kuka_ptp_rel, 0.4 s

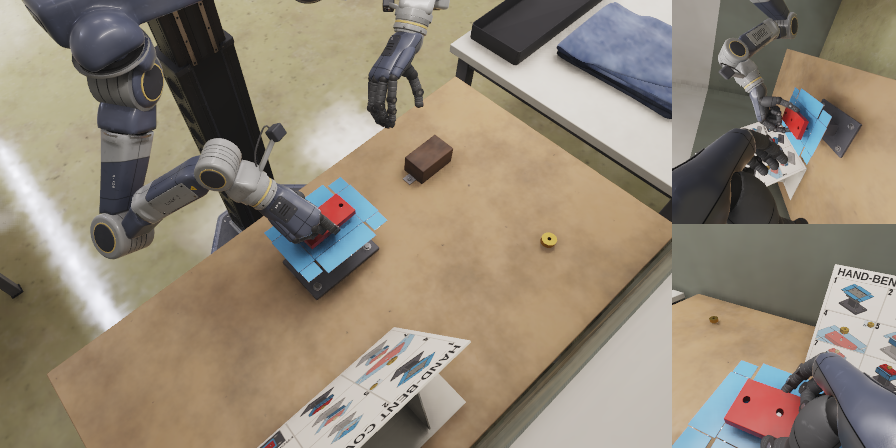R joints 59 40 -77 126 38 -79 55, 430 -80 163, 1 48 -87, 100 0 1, 33, tips 16 13 124, 15 77 125, 6 45 63, -10 43 56, -22 42 51. L joints 61 69 -56 119 97 -83 -58, 413 143 277, 52 -9 -85, 17 99 0, 64, tips 15 -7 124, 20 -86 125, 4 -87 125, -13 -86 121, -27 -89 109. Torso joints 589. Base. Camera 867 -364 1005, -42 30 -86, 67 74 -7

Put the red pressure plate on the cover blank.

R: PTP_REL {A1 1.65, A2 -1.83, A3 -2.10, A4 -0.45, A5 -1.49, A6 1.31, A7 -1.34}
R: GRIP(17.9)
